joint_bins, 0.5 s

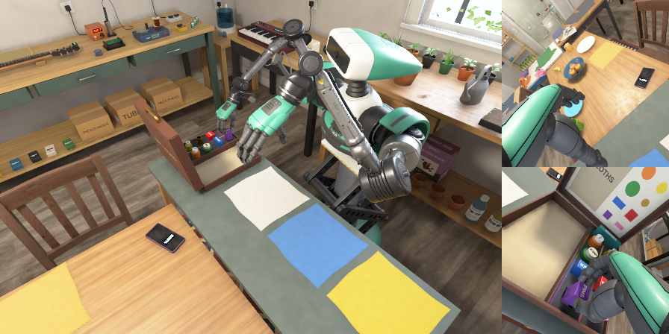R joints 45 119 -58 125 103 -23 -5, 398 -429 865, 1 0 -100, 98 22 1, 23, tips 15 27 124, 23 66 125, 6 65 126, -10 42 56, -22 42 51. L joints 115 33 -48 86 67 -115 40, 534 173 1244, 0 -1 -100, -100 0 0, 96, tips 15 12 123, 21 -106 124, 4 -106 125, -13 -107 122, -28 -104 102. Torso joints 193. Base. Camera 807 680 1717, -31 -66 -68, -89 46 -4

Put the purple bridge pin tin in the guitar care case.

123 124 126 126 121 133 132 23 128 128 128 128 128 128 128 128 128 128 128 128 128 128 128 128 128 128 128 128 128 128 255 128 128 128 128 128 128 128 128 128 128 128 128 128 128 128 128 128 128 128
